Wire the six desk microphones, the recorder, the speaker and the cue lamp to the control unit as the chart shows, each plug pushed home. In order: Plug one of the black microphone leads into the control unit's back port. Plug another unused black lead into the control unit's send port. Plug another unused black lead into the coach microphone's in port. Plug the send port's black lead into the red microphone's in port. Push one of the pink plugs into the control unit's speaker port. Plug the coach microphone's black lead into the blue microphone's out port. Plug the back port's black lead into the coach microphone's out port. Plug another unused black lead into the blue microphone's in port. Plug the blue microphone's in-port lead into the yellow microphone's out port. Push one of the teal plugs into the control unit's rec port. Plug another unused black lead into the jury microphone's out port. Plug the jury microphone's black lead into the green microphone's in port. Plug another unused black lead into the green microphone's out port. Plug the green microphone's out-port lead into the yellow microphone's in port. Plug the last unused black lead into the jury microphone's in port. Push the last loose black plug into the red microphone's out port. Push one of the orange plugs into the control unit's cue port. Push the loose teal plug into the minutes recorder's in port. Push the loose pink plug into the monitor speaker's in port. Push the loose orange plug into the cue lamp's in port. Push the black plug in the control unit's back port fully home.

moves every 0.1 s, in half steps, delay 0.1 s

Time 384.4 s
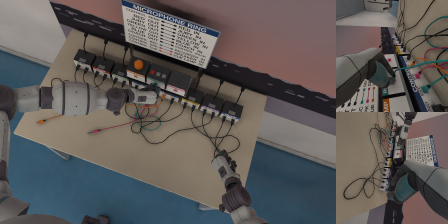C570 R589815309554571545435500576011t521535653i523580655m509554592e601735162 L504832401531558576405510531000t515456653i524428656m509444578e358761351

Lt500500499i500500499
Lt500503500i500498500
Lt502507501i499493500m500502503
Lt504509501i499490500m500501505
Lt504505500i499494499m500501510
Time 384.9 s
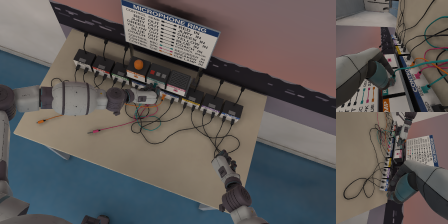C570 R589815309554571545435500576011t521535653i523580655m509554592e601735162 L504832401531558576405510531007t516461653i524423655m509445580e358761351

Lt504501500
Lm500499505
Lm500500503
L500498500m500500503
L500494500
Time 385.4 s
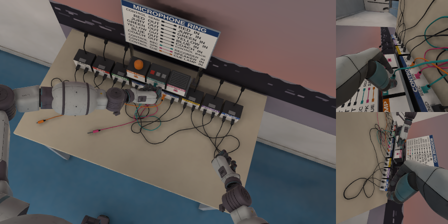C570 R589815309554571545435500576011t521535653i523580655m509554592e601735162 L504832401531558576405510531011t521464653i523419654m509446590e358761351

L500486494m500500502
L496476484
L485470471500496500500
L476470464500490500500
L465480457500480500500
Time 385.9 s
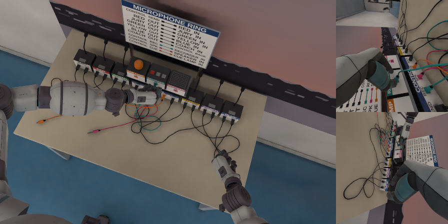C570 R589815309554571546435500576011t521535653i523580655m509554592e601735162 L502827397529558576405510529011t521464653i523419654m509446593e354759350

L460492459502470499500
L454504462500464500500e480540480
L455506463500462500500e489540483
L453504466502460499500e496540484
L453510464502458499500e503544486
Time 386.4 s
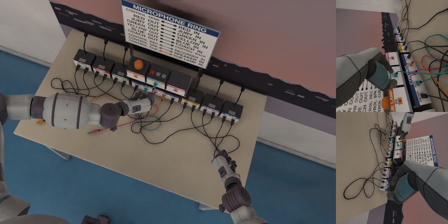C570 R589815309554571546435500576011t521535653i523580655m509554592e601735162 L490825387508558581401510502011t521464653i523419654m509446593e349768345

L453510466502458499500e510542488
L452508467501458502500e517540487
L452508467501458502500e519540489
L453510466503458501500e524540489
L454512468503458501500e526540490
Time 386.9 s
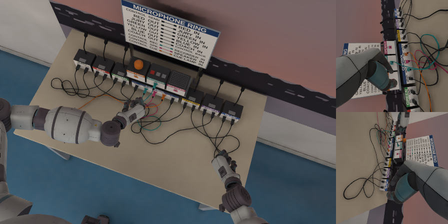C570 R589815309554571546435500576011t521535653i523580655m509554592e601735162 L476827378479558579406510467011t521464653i523419654m509446593e352778342

L454508468501458502500e528538490
L454508468500458500500e530538489
L452508469501458502500e530538489
L452510469501458502500e530538489
L453510470501458502500e528536490
